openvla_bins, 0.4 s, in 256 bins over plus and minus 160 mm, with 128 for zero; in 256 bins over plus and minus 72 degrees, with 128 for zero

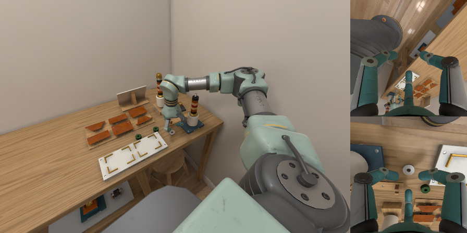R -17 52 695, 0 75 66, -99 9 -11, 46, tips 0 -31 133, 27 15 133, -27 15 132. L -378 231 123, 0 75 67, -99 10 -12, 55, tips 0 36 146, 31 -18 146, -31 -17 146. Base. Head -39 42. Camera 556, 0 -74 -67

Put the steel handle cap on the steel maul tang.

128 136 135 128 128 128 82 128 128 128 128 128 128 128 128 128 128 128 128 128 128 128 99 128 128 128 128 128 128 128 128 128 128 128 128 128 128
